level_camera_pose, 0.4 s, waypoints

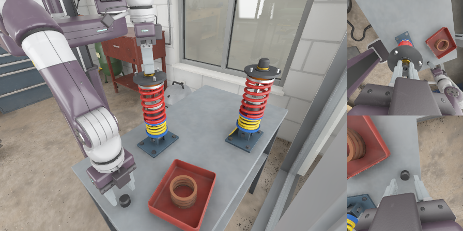R -158 423 257, -1 100 1, -67 0 -74, 47. L -82 173 500, 0 100 0, 20 0 -98, 18. Base. Camera 479, -2 57 82, 100 4 0
R460606314499600501433500426047 L480543375500600500520500402018 B500500500

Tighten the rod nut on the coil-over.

L479543375500600500436500423000
